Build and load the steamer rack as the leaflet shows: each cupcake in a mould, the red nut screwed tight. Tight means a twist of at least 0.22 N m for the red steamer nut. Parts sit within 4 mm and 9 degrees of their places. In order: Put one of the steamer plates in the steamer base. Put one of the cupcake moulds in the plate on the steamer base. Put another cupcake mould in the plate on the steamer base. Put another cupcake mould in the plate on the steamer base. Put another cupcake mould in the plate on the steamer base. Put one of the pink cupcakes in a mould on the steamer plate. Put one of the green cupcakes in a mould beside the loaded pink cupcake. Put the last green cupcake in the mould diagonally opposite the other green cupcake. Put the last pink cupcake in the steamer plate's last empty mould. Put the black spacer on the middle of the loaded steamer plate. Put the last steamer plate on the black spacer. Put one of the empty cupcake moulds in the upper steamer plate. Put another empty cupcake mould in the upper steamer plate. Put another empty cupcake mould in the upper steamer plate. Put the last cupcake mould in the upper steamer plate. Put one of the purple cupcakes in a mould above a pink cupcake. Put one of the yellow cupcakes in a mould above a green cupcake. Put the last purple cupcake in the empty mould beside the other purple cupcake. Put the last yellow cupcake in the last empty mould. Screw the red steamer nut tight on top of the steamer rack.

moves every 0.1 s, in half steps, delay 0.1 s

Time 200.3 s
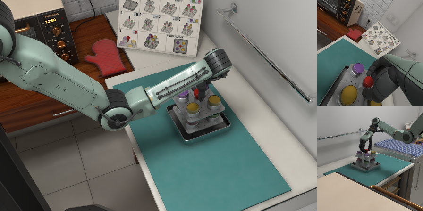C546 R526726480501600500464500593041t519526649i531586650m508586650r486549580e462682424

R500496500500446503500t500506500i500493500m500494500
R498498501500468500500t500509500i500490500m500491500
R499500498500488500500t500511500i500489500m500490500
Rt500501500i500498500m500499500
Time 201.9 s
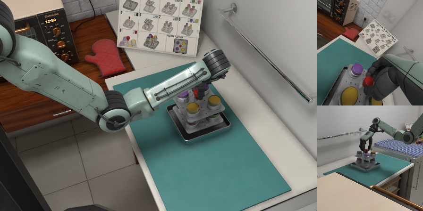C546 R526726480499600500490500599025t518534648i531578650m507577649r486550569e457686421

R498500501500510500500
R501500502499508498500
R498500501499510498500
R498500501500510500500
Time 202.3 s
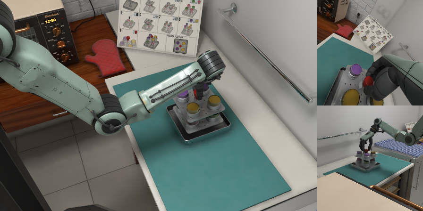C546 R526726480500600500499500600025t518534648i532578650m507577649r486551568e453688420

R501500502500508500500
R500500500500508500500
R498500501500508500500
R500500503500508500500
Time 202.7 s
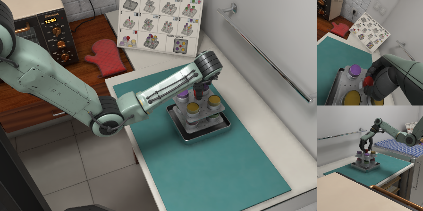C546 R526726480500600500507500600025t518533648i532578650m507577649r486551568e451690420

R500500500500510500500t507536487i496479493m500485494r500501499
R500500500500510500500
R500500503500512500500
R498500501500520500500
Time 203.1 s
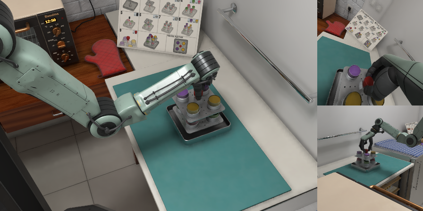C546 R526726480500600500514500599025t519533648i531578650m507577649r486552567e450690419

R500500500500522500500
R500500500500516500500
R500500500499510498500t507534487i497480493m500486494
R500500500499508498500t506527491i498484495m500490496
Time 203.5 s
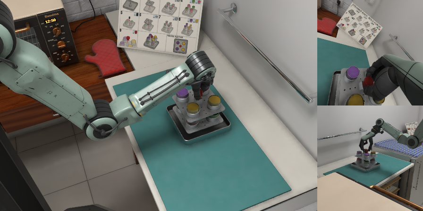C546 R526726480500600500528500596026t519533648i531578650m507577649r486552567e446692419

R500500500500510500500t506526492
R498500501500510500500
R498500501500512500500
R498500501500520500500t505528491i497483495
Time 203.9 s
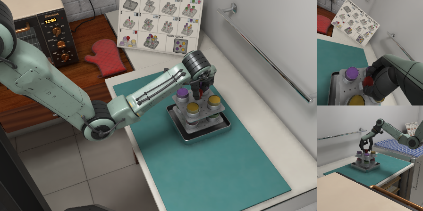C546 R526726480500600500534500594026t519533649i531578650m507577649r486552567e445693418

R498500501500524500500t506532489i497482494m500488495
R498500501502526499500t506536487i497480493m500486494
R500500500502528499500t507537486i497479493m500485494
R501500502500528500500
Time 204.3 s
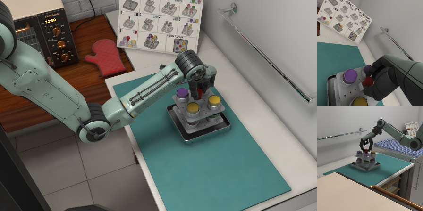C546 R526726480500600500551500586026t519533648i531578650m507577649r486552567e441694418

R500500503500524500500t507535487i497480493m500486494
R498500501500516500500
R500500503500510500500t507537486i497479493
R500500503499508498500
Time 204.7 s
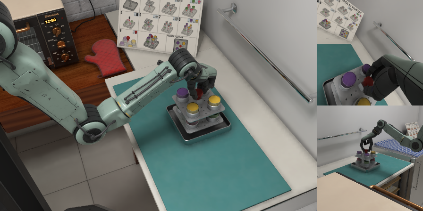C546 R526726480500600500565500576025t519533648i532578650m508576649r486552567e437696418

R498500501500508500500t508537486
R500500503500510500500
R500500503500514500500
R498500501500520500500
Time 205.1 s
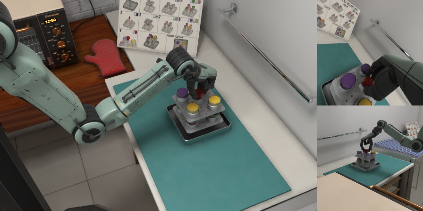C546 R526726480500600500571500571025t519533649i532577650m508576649r486552567e436696418

R500500503500524500500
R500500503500526500500
R500500503500528500500
R500500503500528500500
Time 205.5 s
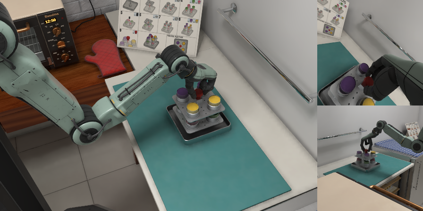C546 R526726480500600500583500555025t518533648i532577650m508577649r486552567e434697418

R500500503499524498500
R500500503499516498500
R500500503500510500500t510537485
R501500502500510500500
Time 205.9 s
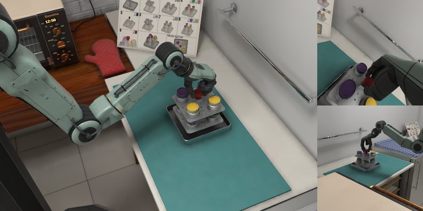C546 R526726480500600500590500545025t518533648i532577650m508577649r486552567e432697419

R500500500500498500500
hold
hold
hold
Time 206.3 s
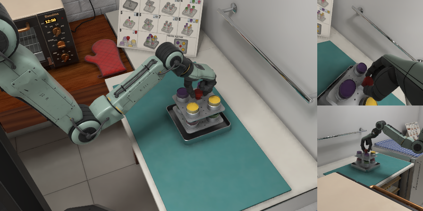C546 R526726479500600500589500545026t519533648i532578650m508577649r486552567e432697419

hold
Rt505521494i497488496m499492497
Rt500502500i500499500m500499500
Rt500499500i500501500m500501500
hold
Rt501500500i500501500m500501500
Ri500501500m500501500
Rt501497500i500505500m500505500
Rt501494499i499509499m500509499r500498505
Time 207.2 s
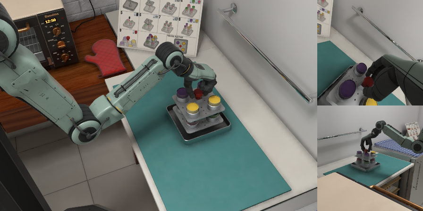C546 R526726480500600500589500545032t519530649i532581651m508580650r486552567e432697419

Rt501493500i499507500m500510500r500496508
Rt500497500i499503500m500505501r500497509
Rm500501501r500499507
Rr500500505
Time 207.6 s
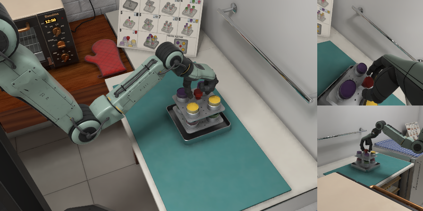C546 R526726480500600500589500545045t520524649i531588650m508588650r486548576e432697419

hold
hold
R500500503t500503500i500495500m500496500
Rt500505500i500493500m500495500
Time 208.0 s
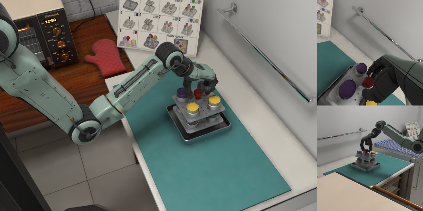C546 R526726480500600500589500545044t520525649i531587650m508588650r486548579e432697419

R500500503i500493500m500495500
Rt500504500i500493500m500495500
Rt500504500i500493500m500495500
Rt500499500i500493500m500495500
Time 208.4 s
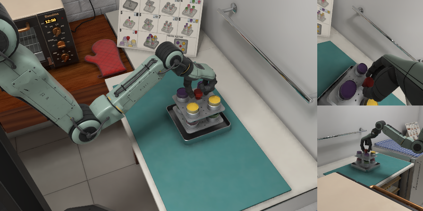C546 R526726480500600500590500545032t520529649i531578651m508581650r486548579e432697419

Ri499498499m500494500
Rt500508498i499494498m500497498
Rt502523494i498488496m500492496r500501497
R499498498500510500500t503535488i497482494m499487493r500500496
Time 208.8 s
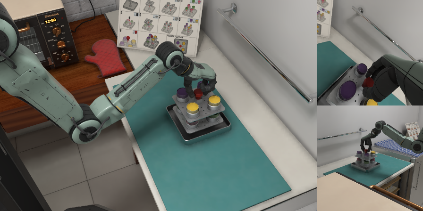C546 R526726480500600500589500545029t519529648i531576650m508578650r486548579e433697419

R499498498500522500500t503529491i497485495m499488495
R500498500499528498500t503525493i497486496m499489496r500500497
R502498499499528498500t505528492i497484495m500487495r500500497
R502498499500526500500t506532489i497483494m500485494r500500497
